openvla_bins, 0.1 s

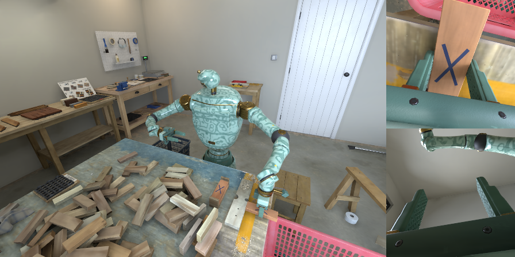R -82 53 1093, 88 18 -45, 48 -40 78, 72. L 342 408 873, 5 90 43, -47 40 -78, 46. Base. Camera 1511, -4 -90 -44

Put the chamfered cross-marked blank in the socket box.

128 128 128 128 128 128 167 128 118 124 130 127 130 84 128 128 128
